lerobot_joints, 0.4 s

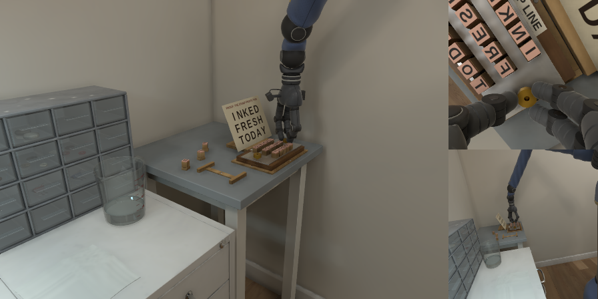R joints 36 128 -117 93 -15 27 164, -138 -987 49, 0 0 -100, -14 -99 0, 14, tips 0 -17 176, 15 19 177, -15 18 178. Torso joints 677. Base. Camera 445 -89 409, -34 -87 -36, -93 37 -1
{"j1.pos": 35.9, "j2.pos": 128.0, "j3.pos": -117.2, "j4.pos": 92.9, "j5.pos": -15.2, "j6.pos": 26.9, "j7.pos": 164.3, "grip.pos": 9, "thumb_x.pos": 0.0, "thumb_y.pos": -17.5, "thumb_z.pos": 175.8, "index_x.pos": 15.2, "index_y.pos": 19.1, "index_z.pos": 177.1, "middle_x.pos": -15.2, "middle_y.pos": 18.2, "middle_z.pos": 178.0, "t1.pos": 677.1, "forward.pos": 0.0, "left.pos": 0.0, "turn_left.pos": 0.0}

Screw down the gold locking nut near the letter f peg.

{"j1.pos": 27.5, "j2.pos": 126.3, "j3.pos": -117.3, "j4.pos": 93.4, "j5.pos": -5.9, "j6.pos": 28.0, "j7.pos": 133.5, "grip.pos": 13, "thumb_x.pos": 0.0, "thumb_y.pos": -21.3, "thumb_z.pos": 176.3, "index_x.pos": 15.2, "index_y.pos": 20.6, "index_z.pos": 177.2, "middle_x.pos": -15.2, "middle_y.pos": 20.9, "middle_z.pos": 178.1, "t1.pos": 676.9, "forward.pos": 0.0, "left.pos": 0.0, "turn_left.pos": 0.0}
